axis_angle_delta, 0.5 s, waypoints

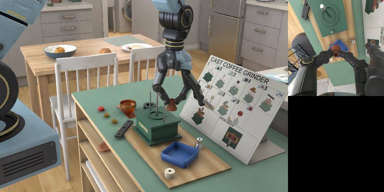R 659 41 993, -1 0 -100, 85 -52 -1, 12, tips 0 -19 176, 30 95 176, 0 16 178, -30 95 176. Camera -69 -703 1445, 58 71 -39, 78 -63 0

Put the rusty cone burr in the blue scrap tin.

position: -1.9 -6.8 -9.3; rotation: -0.01 -0.02 -1.00 10.8; gripper: 0.0; thumb: 0.0 1.9 -0.8; index: 0.0 0.0 0.0; middle: 0.0 -2.7 -1.3; ring: 0.0 0.0 0.0
